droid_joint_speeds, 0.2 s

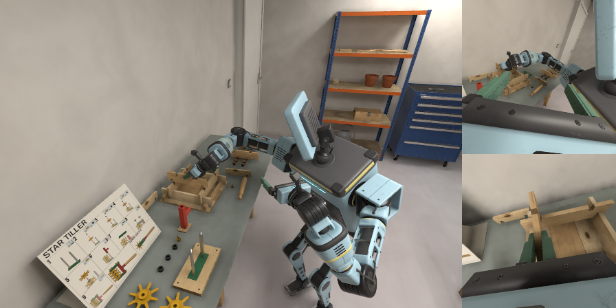R joints -43 121 77 99 -133 88 89, 630 -471 166, 51 -58 -63, -75 -66 0, 13. L joints 100 28 -23 102 -56 72 -26, 453 69 407, -18 -98 -7, -98 19 -3, 110. Torso joints 340. Base. Camera 976 643 927, -43 -76 -48, -87 50 -1

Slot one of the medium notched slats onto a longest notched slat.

[-0.01, -0.01, -0.01, 0.02, -0.01, 0.00, 0.02, 1.00, 0.00, 0.00, 0.00, 0.00, 0.00, 0.00, 0.00, 0.00, 0.000, 0.000, 0.000, 0.00]
